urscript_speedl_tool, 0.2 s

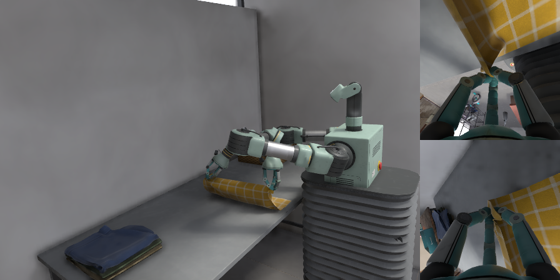R -55 586 1575, -67 75 0, 74 66 -12, 0, tips 0 -6 148, 7 8 148, -5 1 148. L 242 577 1339, -11 99 -13, 56 17 81, 2, tips 0 8 149, -7 -6 142, -10 3 145. Base. Camera 1492, -2 24 97, 100 8 0

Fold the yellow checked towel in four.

speedl(in_tool([0.035, 0.019, 0.004, 0.00, 0.00, 0.00]), a=5) # right
rq_move(153) # right
set_thumb([0.000, 0.000, 0.000]) # right
set_index([0.000, 0.000, 0.000]) # right
set_middle([0.000, 0.000, 0.000]) # right
speedl(in_tool([0.001, 0.046, 0.005, 0.06, -0.02, 0.00]), a=5) # left
rq_move(160) # left
set_thumb([0.000, 0.000, 0.000]) # left
set_index([0.000, 0.000, 0.000]) # left
set_middle([0.000, 0.000, 0.000]) # left
set_base([0.000, 0.000, 0.00])
